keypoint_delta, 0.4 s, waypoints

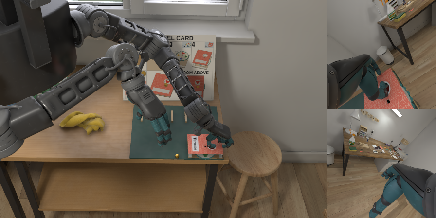R -9 816 765, 0 100 0, 71 0 -71, 96, tips 15 -12 123, 21 106 124, 4 106 125, -13 107 122. L 257 1222 1039, 1 100 0, -100 1 2, 13, tips 18 -27 106, 18 -66 108, 6 -44 71, -10 -41 63. Base. Camera 1249, 2 70 72, 100 -3 0

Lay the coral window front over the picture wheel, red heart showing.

R500500500 L502510498512500504487501505t500498499i501505498m500500499r500500500 B500500500
